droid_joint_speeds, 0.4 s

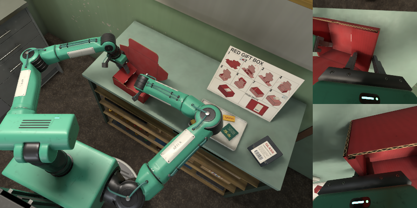R joints 106 26 -112 106 70 -73 97, 633 -93 20, 47 -10 -88, 21 98 0, 9. L joints 89 34 -80 91 94 -83 44, 648 101 74, 7 -29 -96, 23 94 -26, 48. Torso joints 459. Base. Camera 32 -320 1060, 44 15 -88, 41 -91 5

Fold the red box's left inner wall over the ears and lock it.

[0.00, 0.00, 0.00, 0.00, 0.00, 0.00, 0.00, 0.92, 0.05, -0.01, -0.22, 0.27, -0.66, 0.21, 0.33, 0.56, 0.000, 0.000, 0.000, 0.000]
